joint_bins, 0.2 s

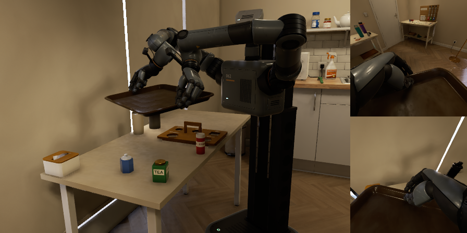R joints 124 65 -105 102 -99 97 -25, 578 -192 1089, 53 1 -85, -1 -100 -3, 3, tips 17 38 123, 25 62 125, 6 54 124, -14 43 56. L joints 120 67 -100 102 -103 98 -28, 581 198 1089, 53 -2 -85, -1 -100 1, 3, tips 17 -37 123, 25 -62 125, 6 -52 124, -14 -43 56. Torso joints 578. Base. Camera 1072 989 1269, -50 -83 -24, -85 52 -3

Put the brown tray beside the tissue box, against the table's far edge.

128 128 128 128 128 128 128 0 128 128 128 128 128 128 128 128 128 128 128 128 128 128 128 128 128 128 128 0 128 128 128 128 128 128 128 128 128 128 128 128 128 151 128 128
